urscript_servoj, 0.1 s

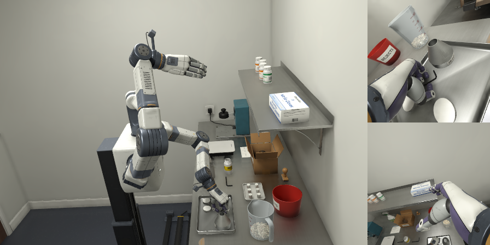R joints 149 36 -60 88 -82 100 -76, 338 -99 1709, 36 72 -60, 92 -36 11, 96, tips 15 -12 123, 21 106 124, 4 106 125, -13 107 122, -28 104 102. L joints 53 33 -94 118 18 -61 68, 407 -13 902, -2 -10 -99, -84 54 -4, 7, tips 17 -31 106, 18 -62 107, 7 -44 70, -10 -41 61, -22 -40 55. Torso joints 810. Camera 431 -1293 2007, -11 91 -40, 99 7 -11
servoj([2.5998, 0.6359, -1.0515, 1.5358, -1.4290, 1.7533, -1.3253]) # right
rq_move(0) # right
set_thumb([0.015, -0.012, 0.123]) # right
set_index([0.021, 0.106, 0.124]) # right
set_middle([0.004, 0.106, 0.125]) # right
set_ring([-0.013, 0.107, 0.122]) # right
set_little([-0.028, 0.104, 0.102]) # right
servoj([0.9308, 0.5732, -1.6370, 2.0660, 0.3186, -1.0582, 1.1863]) # left
rq_move(236) # left
set_thumb([0.017, -0.031, 0.106]) # left
set_index([0.018, -0.062, 0.107]) # left
set_middle([0.007, -0.044, 0.070]) # left
set_ring([-0.010, -0.041, 0.061]) # left
set_little([-0.022, -0.040, 0.055]) # left
set_torso([0.810])

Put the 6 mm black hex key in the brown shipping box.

servoj([0.9365, 0.5742, -1.6332, 2.0743, 0.3268, -1.0661, 1.1847]) # left
rq_move(234) # left
set_index([0.018, -0.063, 0.107]) # left
set_middle([0.006, -0.044, 0.074]) # left
set_ring([-0.010, -0.041, 0.062]) # left
set_little([-0.022, -0.039, 0.059]) # left
